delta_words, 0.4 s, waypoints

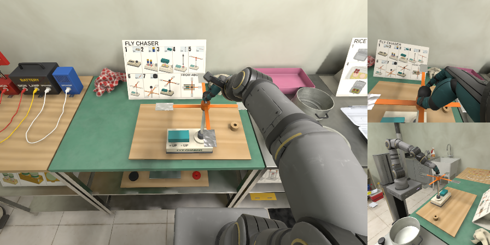R 79 394 445, -51 83 22, 39 0 92, 15, tips 13 18 105, 13 55 105, 6 38 53. Base. Head 1 50. Camera 698, 0 77 64, 100 0 0

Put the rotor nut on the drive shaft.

R left 1 down 4 away 3 tipaway 0 close 15t500508498i501492498m500500500 E500500
